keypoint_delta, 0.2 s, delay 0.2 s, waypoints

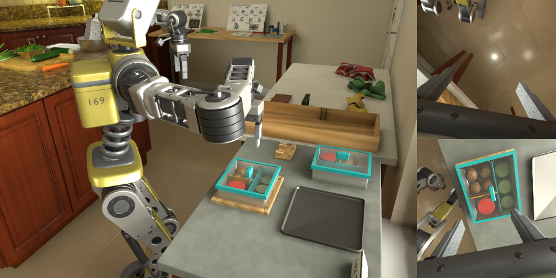R 80 453 880, 1 100 0, 91 0 -40, 80. L -128 388 1388, 0 100 0, -32 0 95, 110. Base. Camera 637, -2 45 89, 100 4 0

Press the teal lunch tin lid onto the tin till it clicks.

R498495500499499501498501499 L501499500501501500501501500 B501500500
